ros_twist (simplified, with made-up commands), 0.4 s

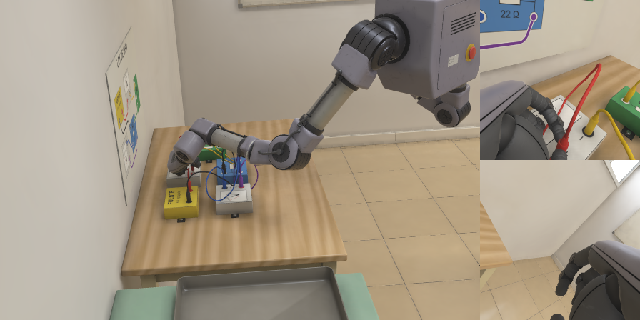R 470 -340 210, 21 -8 -97, 96 -16 22, 10, tips 16 28 109, 22 64 110, 5 43 74, -11 40 66, -27 37 60. L 617 365 69, 16 -68 -71, -93 -34 12, 0, tips 14 -35 108, 22 -55 110, 5 -45 63, -12 -43 56, -28 -40 51. Base. Camera -818 1460 918, 67 -61 -42, -69 -72 -6

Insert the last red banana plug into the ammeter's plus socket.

right_twist: {linear: {x: 0.000, y: 0.000, z: 0.000}, angular: {x: 0.00, y: 0.00, z: 0.00}}
right_gripper: {position: 0.011}
right_thumb: {thumb_x: 0.000, thumb_y: 0.000, thumb_z: 0.000}
right_index: {index_x: 0.000, index_y: 0.000, index_z: 0.000}
right_middle: {middle_x: 0.000, middle_y: 0.000, middle_z: 0.000}
right_ring: {ring_x: 0.000, ring_y: 0.000, ring_z: 0.000}
right_little: {little_x: 0.000, little_y: 0.000, little_z: 0.000}
left_twist: {linear: {x: 0.000, y: 0.000, z: -0.014}, angular: {x: 0.00, y: 0.00, z: 0.00}}
left_gripper: {position: 0.000}
left_thumb: {thumb_x: 0.000, thumb_y: 0.000, thumb_z: 0.000}
left_index: {index_x: 0.000, index_y: 0.000, index_z: 0.000}
left_middle: {middle_x: 0.000, middle_y: 0.000, middle_z: 0.000}
left_ring: {ring_x: 0.000, ring_y: 0.000, ring_z: 0.000}
left_little: {little_x: 0.000, little_y: 0.000, little_z: 0.000}
cmd_vel: {linear: {x: 0.000, y: 0.000}, angular: {z: 0.000}}
